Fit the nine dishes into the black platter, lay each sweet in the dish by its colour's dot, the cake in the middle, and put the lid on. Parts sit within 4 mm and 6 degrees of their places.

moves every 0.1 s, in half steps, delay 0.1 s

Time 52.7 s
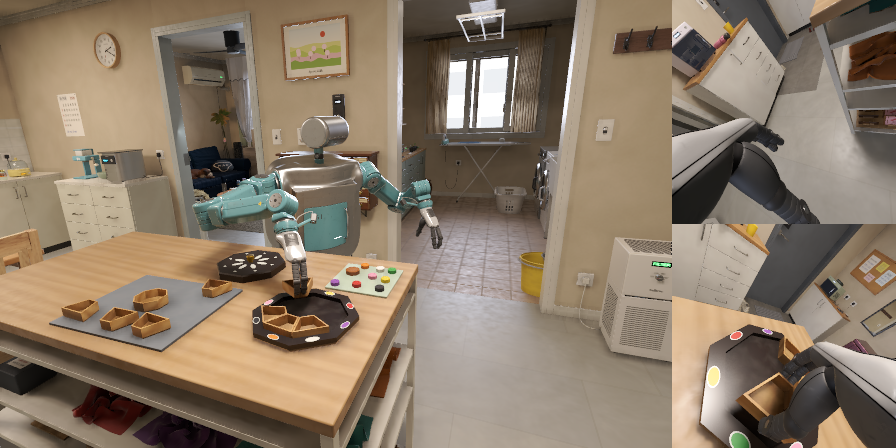C516 R469610470500600501525501403054t515510624i521579625m504579625e397574526 L589635622491598517453481586096t515512623i521394624m504394625e571611701

R500530500
R500526503
R498516506
R498510509
R498508506
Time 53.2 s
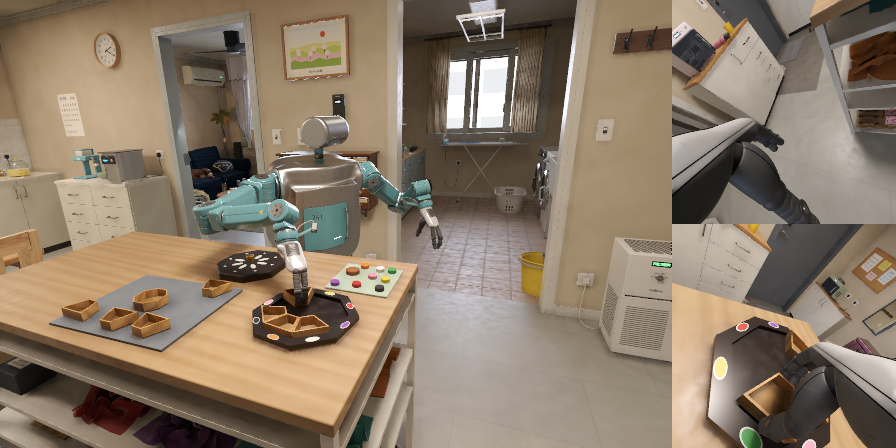C516 R469616471500600501525501403054t515510624i521579625m504579625e397576527 L589635622491598517453481586096t515512623i521394624m504394625e571611701

R499506504
hold
hold
R499502502t501511499i499493499m501496499
Rt500504500i500498500m500499500
Rt500499500i500501500m500501500
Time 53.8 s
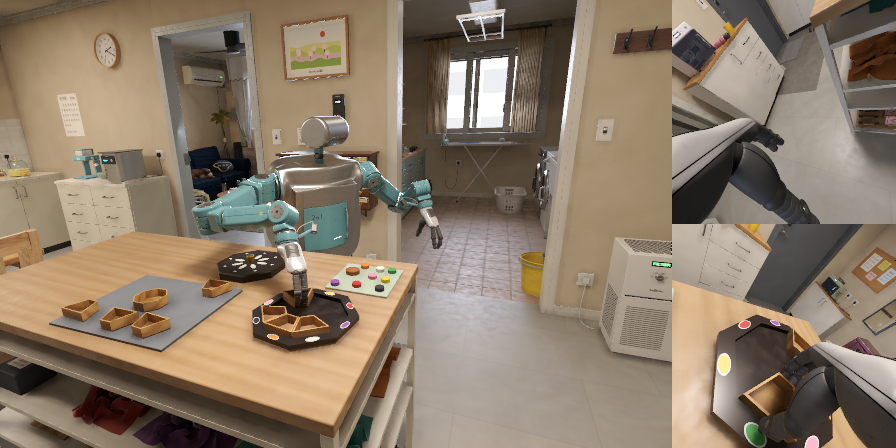C516 R468617472500600501525501403054t515510624i521579625m504579625e396577527 L589635622491598517453481586096t515512623i521394624m504394625e571611701

Rt500498500i500501500
Rt500498500i500501500m500501500
R500498500t500497500i500502500m500502500
R500480500t500495500i500507500m500507500e501488498
R496458502498502499500t500492500i500511500m500512500e498478499
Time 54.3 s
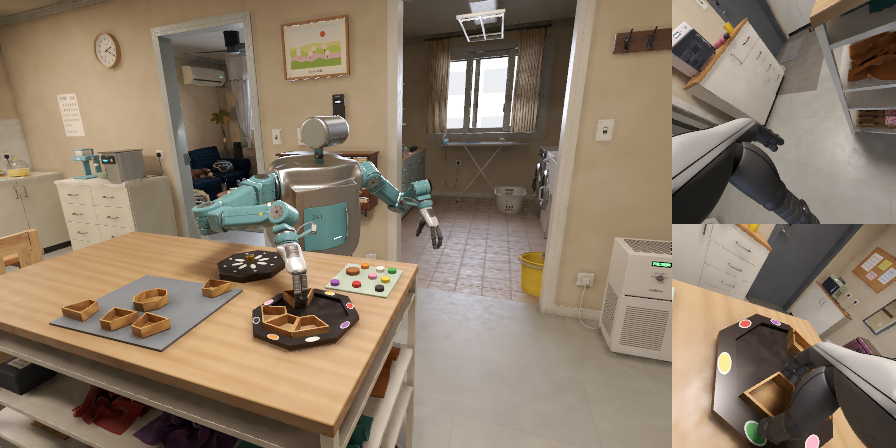C516 R468617472500600501525501403061t515507624i521583625m504583625e396577527 L589635622491598517453481586096t515512623i521394624m504394625e571611701

R475446508500508500500t500495500m500509500e482474506
R448448517500514500500i500504500
R420466526500522500500
R402486532500528500500
R394498535502530501500
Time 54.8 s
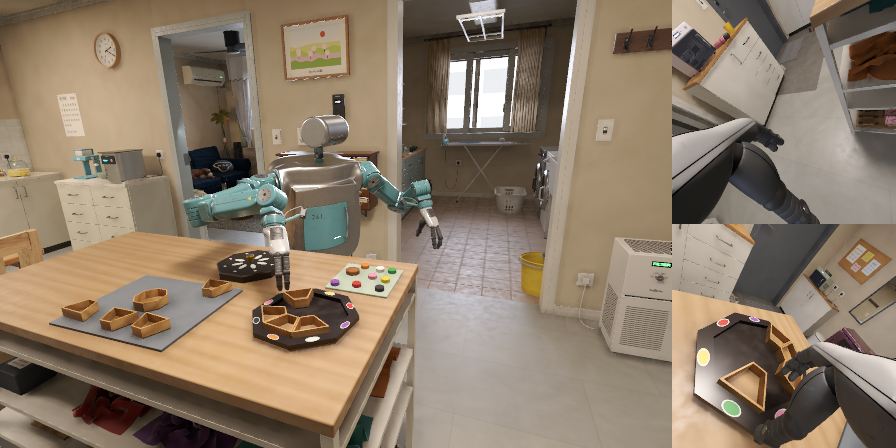C516 R456606476501600500513500401076t515501624i521592625m504593625e389572530 L589635622491598517453481586096t515512623i521394624m504394625e571611701

R391500536502530501500
R393500534500530500500
R394500535500530500500
R394500535502530501500
R396500534502530501500
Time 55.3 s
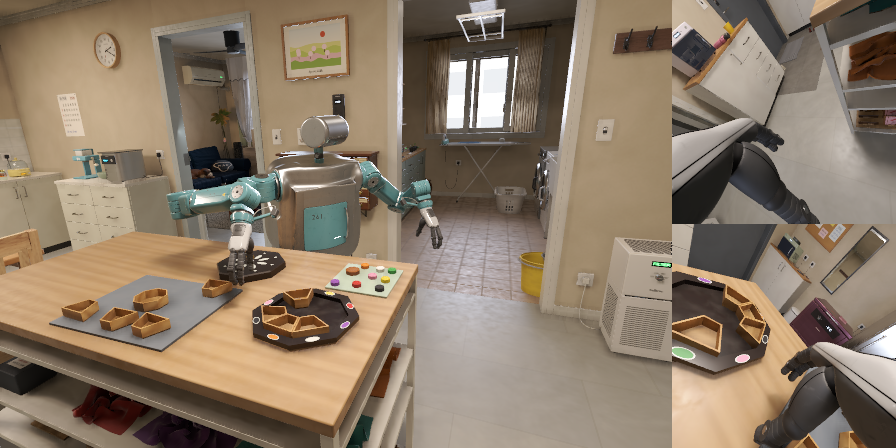C516 R427606485501600500485500401076t515501624i521592625m504593625e369569544 L589635622491598517453481586096t515512623i521394624m504394625e571611701

R402504532502526501500
R413506528500524503500
R437514521500518503500
R459520513500512500500
R481514505
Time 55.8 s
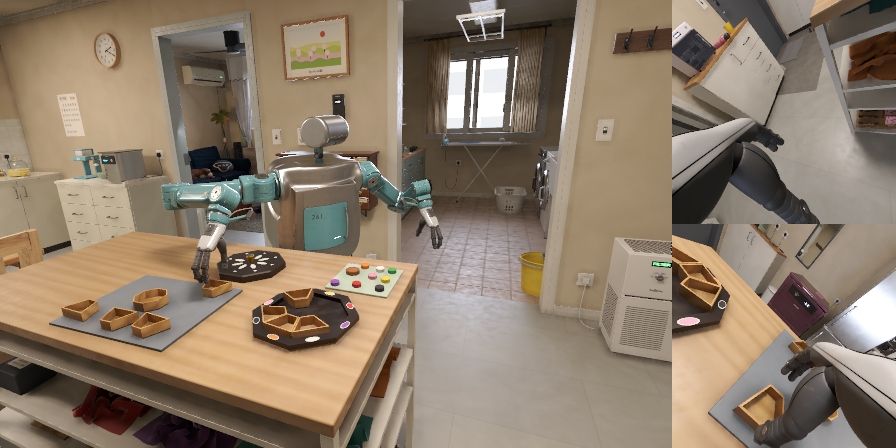C516 R406608492500600500465500406076t515501624i521592625m504593625e357565561 L589635622491598517453481586096t515512623i521394624m504394625e571611701

hold
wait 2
R500500500
R500508500t500505500i500495500m500495500
R502522501502500501500
R500532503t500505500i500495500m500495500
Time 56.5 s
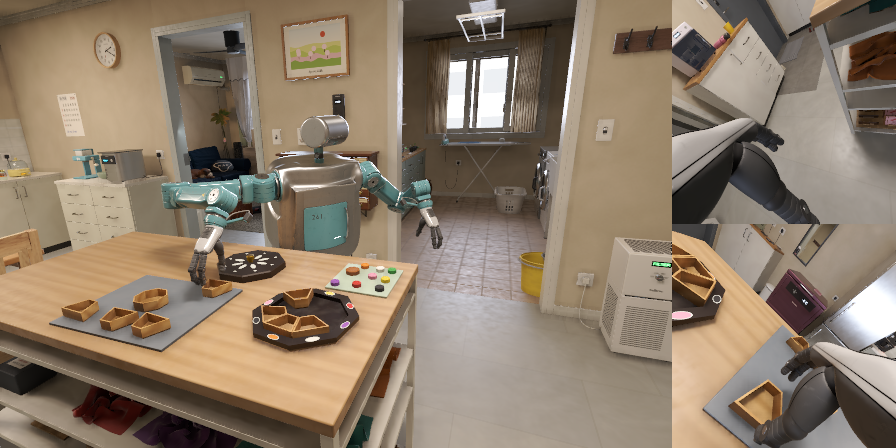C516 R404610492500600500464500407074t515502624i521591625m504592625e356565563 L589635622491598517453481586096t515512623i521394624m504394625e571611701

R502532501t500505500i500495500m500495500
R500526500t500505500i500495500m500495500
R500520500t500504500i500495500m500495500
R500510500t500504500i500495500m500495500
R500504500t500504500i500495500m500495500
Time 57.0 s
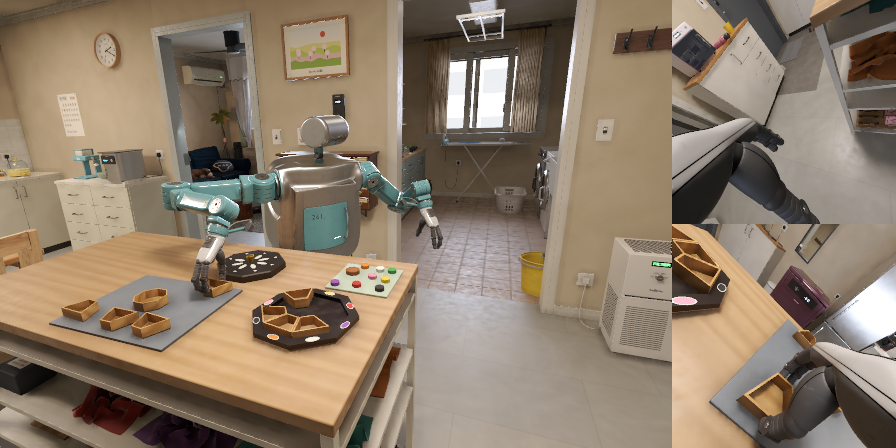C516 R404617493499600500464500407058t515510624i521583625m504583626e356565562 L589635622491598517453481586096t515512623i521394624m504394625e571611701

Rt500501500i500499500m500499500
Rt500506500i500497500m500499500
Rt500512499i499494499m500497499
Rt500514499i499492499m500496499
hold
Rt501514499i500491499m500494499
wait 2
R500482500
R503460500
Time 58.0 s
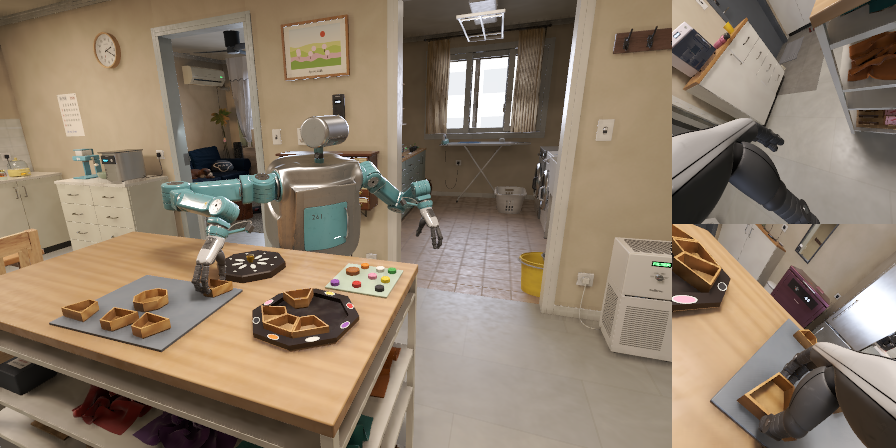C516 R404617493499600501464500407054t515511624i521580625m504581625e356565562 L589635622491598517453481586096t515512623i521394624m504394625e571611701

R515440494
R533436488
R560452479500502500500
R584472473500504500500
R598488468500504500500e570516410
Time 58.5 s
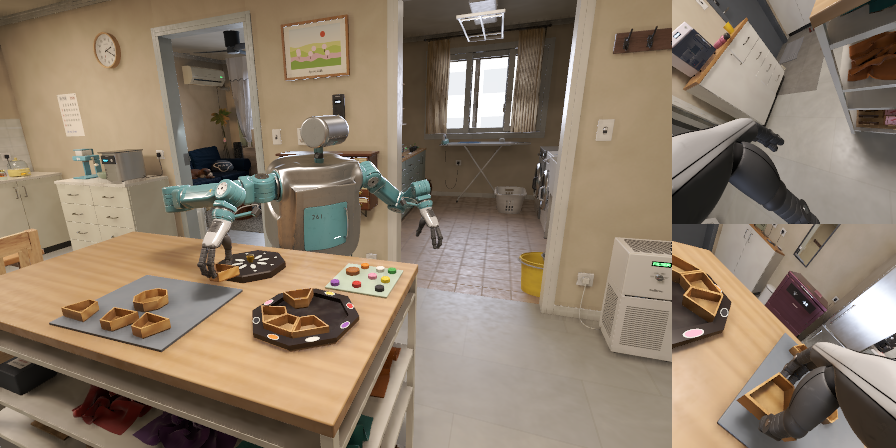C516 R413604490500600500463500407054t515511624i521580625m504581625e361566555 L589635622491598517453481586096t515512623i521394624m504394625e571611701

R600496468500504500500
R600498468499506502500
R600502468500506500500
R600502468500506500500
R599502470500506500500
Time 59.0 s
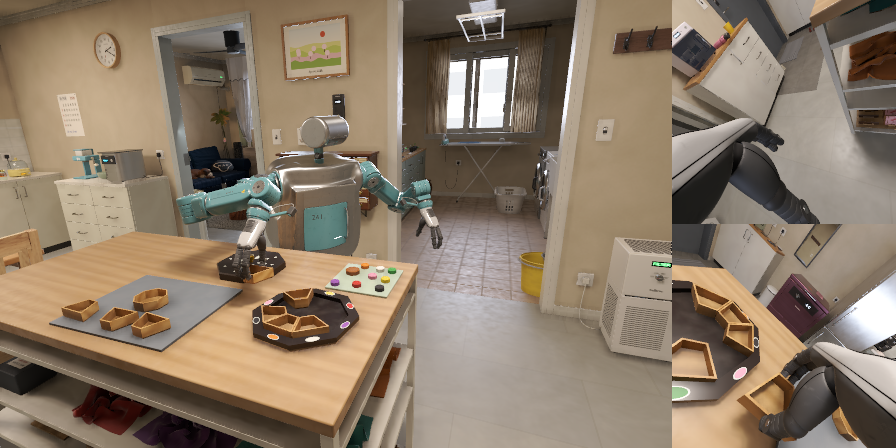C516 R440603481500600501458501409054t515511624i521580625m504581625e382570534 L589635622491598517453481586096t515512623i521394624m504394625e571611701

R599500470498508499500
R600500468498508499500e601496464
R599502467500508500500e606492470
R598502468500508500500e607492479
R589506472498508499500
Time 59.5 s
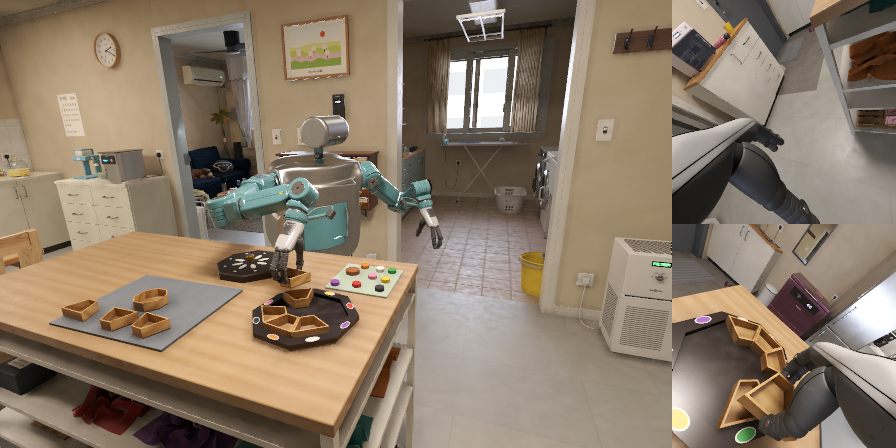C516 R466604473500600502452501412054t515511624i521580625m504581625e409570523 L589635622491598517453481586096t515512623i521394624m504394625e571611701

R579510476498508499500
R558520482
R536524488498504499500
R515518494
hold
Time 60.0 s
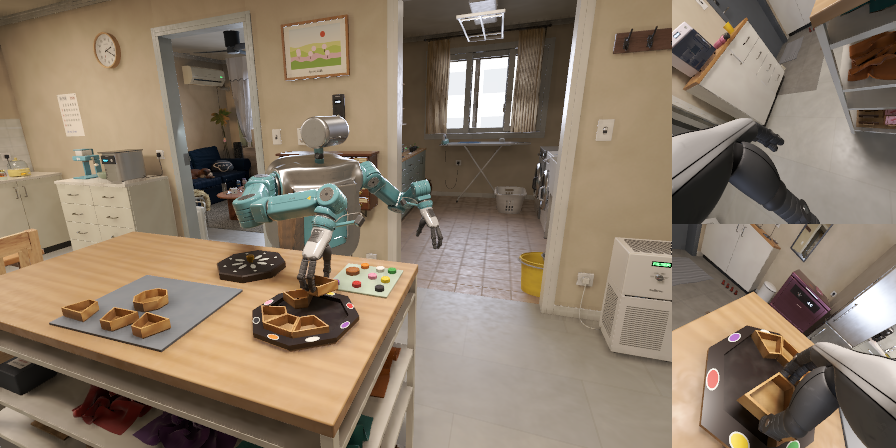C516 R482608468500600501447501415054t515511624i521580625m504581625e430571521 L589635622491598517453481586096t515512623i521394624m504394625e571611701

hold
hold
R501508498
R501516498500498500500
R501526498
R500530500
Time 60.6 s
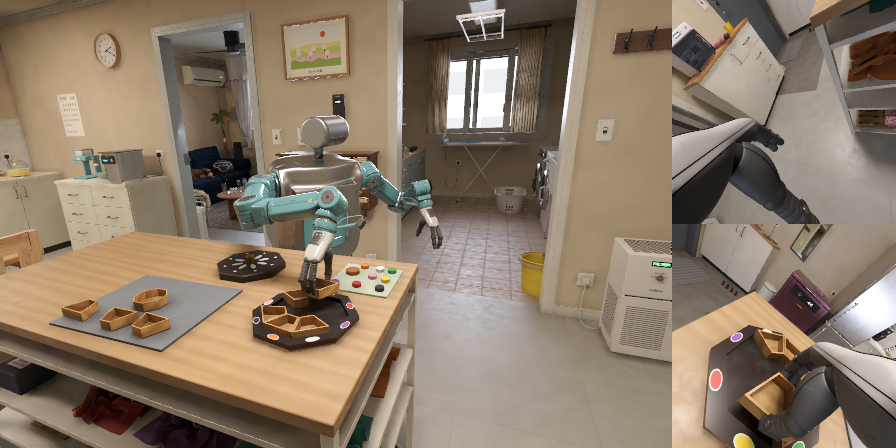C516 R482610468500600501447501415054t515511624i521580625m504581625e430572521 L589635622491598517453481586096t515512623i521394624m504394625e571611701

R500530500
R500524503
R499518507
R500512510
R499508507
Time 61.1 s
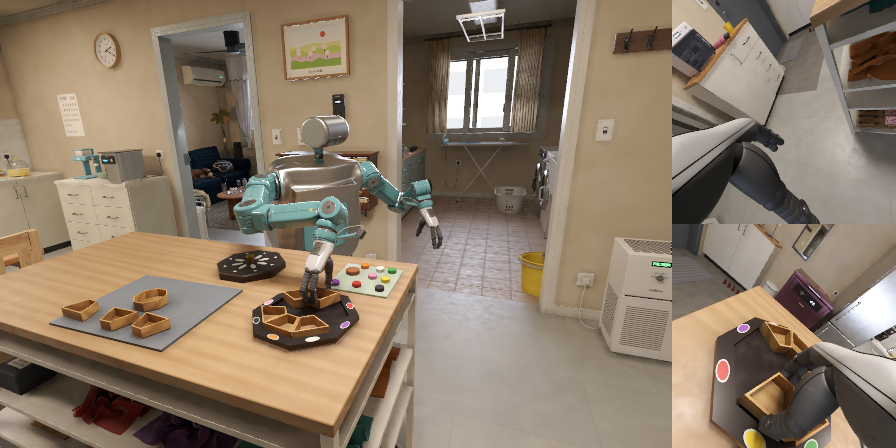C516 R483616469500600501448501415054t515511624i521580625m504581625e430576522 L589635622491598517453481586096t515512623i521394624m504394625e571611701

hold
R500502503
hold
hold
R500502500t500511499i500493499m500496499
Rt500504500i500498500m500499500
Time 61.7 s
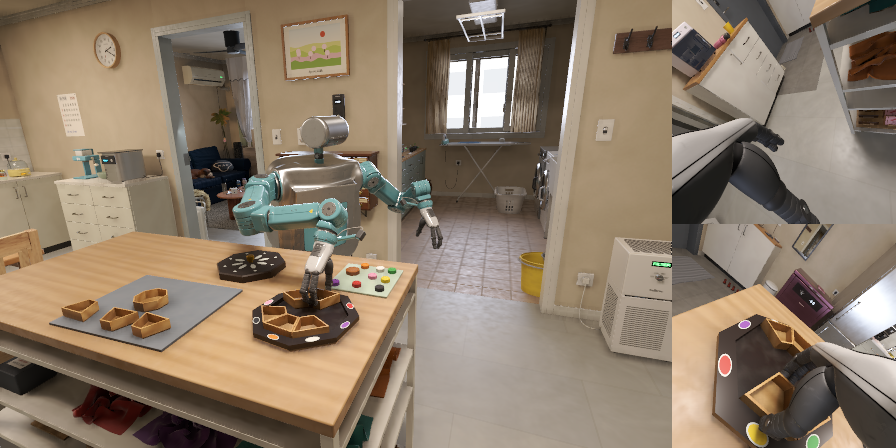C516 R482617470500600501448501415054t516511625i521580625m504581625e429576522 L589635622491598517453481586096t515512623i521394624m504394625e571611701

R500502500t500499500i500501500m500501500
Rt500499500i500501500m500501500
Rt500498500i500502500m500502500
R500496500t500498500i500502500m500502500
R500480500t500494500i500506500m500506500
R497460500t500492500i500509500m500509500
R474448500e477470497
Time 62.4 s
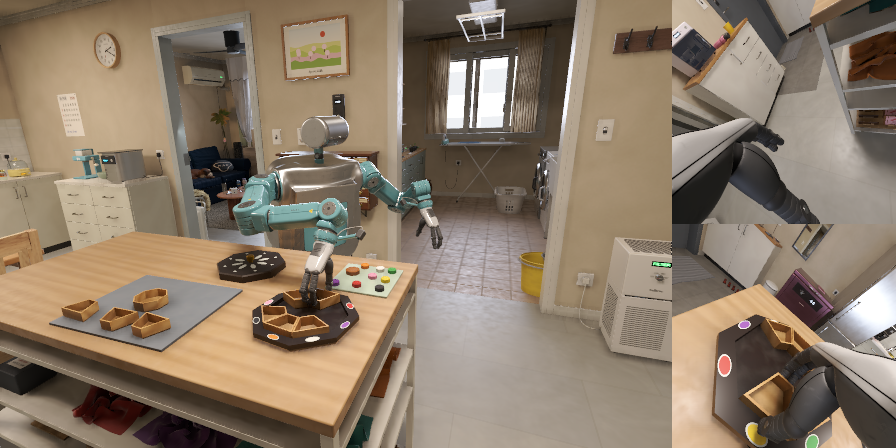C516 R482616470500600501448501415062t515507625i521585625m504585625e429576522 L589635622491598517453481586096t515512623i521394624m504394625e571611701

R447448498
R419466499500498500500
R400486499
R392496500500498500500
R389498500500498500500
